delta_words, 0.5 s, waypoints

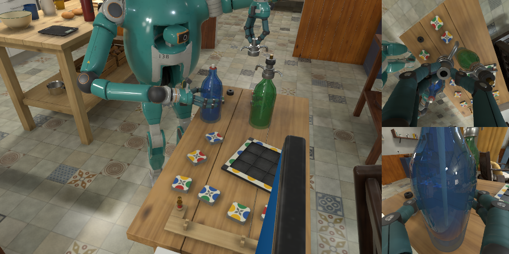R 90 598 1048, 95 18 24, 25 0 -97, 90, tips 0 -55 145, 12 51 147, -12 53 146. L 262 374 1117, 1 100 0, 60 -1 -80, 13, tips 0 15 144, 12 -16 146, -12 -15 146. Base. Camera 708, 0 59 81, 100 -1 0

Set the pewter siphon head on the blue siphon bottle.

R right 0 close 19t500533496i500475498m500473498 L left 123 up 19 near 64 ccw 43 close 13t500477487i500520491m500520491 B500500500
